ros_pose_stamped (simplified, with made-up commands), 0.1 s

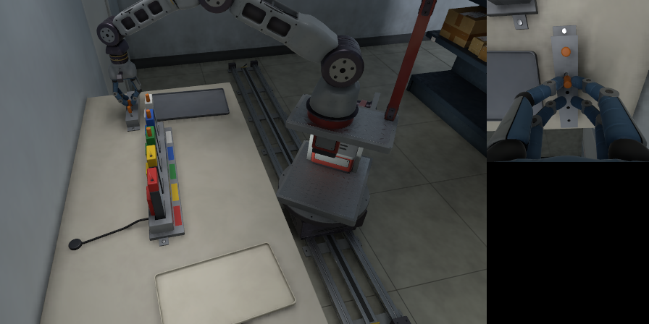R 500 -700 72, 0 0 -100, 59 -81 0, 9, tips 19 -13 147, 18 12 148, -18 12 147, -18 -10 147. Base. Camera 1335 142 744, -68 -31 -66, -42 91 0
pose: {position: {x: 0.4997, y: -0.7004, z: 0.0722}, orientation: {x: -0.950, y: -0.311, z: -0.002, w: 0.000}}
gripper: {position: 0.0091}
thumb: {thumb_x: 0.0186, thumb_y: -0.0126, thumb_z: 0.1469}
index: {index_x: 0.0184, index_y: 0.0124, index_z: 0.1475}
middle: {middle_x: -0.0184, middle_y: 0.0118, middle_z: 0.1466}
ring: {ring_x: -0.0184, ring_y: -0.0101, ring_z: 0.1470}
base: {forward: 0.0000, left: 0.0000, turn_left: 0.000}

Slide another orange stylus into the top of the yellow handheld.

pose: {position: {x: 0.4997, y: -0.7004, z: 0.0727}, orientation: {x: -0.950, y: -0.311, z: -0.002, w: 0.001}}
gripper: {position: 0.0087}
thumb: {thumb_x: 0.0186, thumb_y: -0.0140, thumb_z: 0.1468}
index: {index_x: 0.0184, index_y: 0.0115, index_z: 0.1463}
middle: {middle_x: -0.0184, middle_y: 0.0068, middle_z: 0.1465}
ring: {ring_x: -0.0184, ring_y: -0.0046, ring_z: 0.1470}
base: {forward: 0.0002, left: 0.0001, turn_left: 0.000}
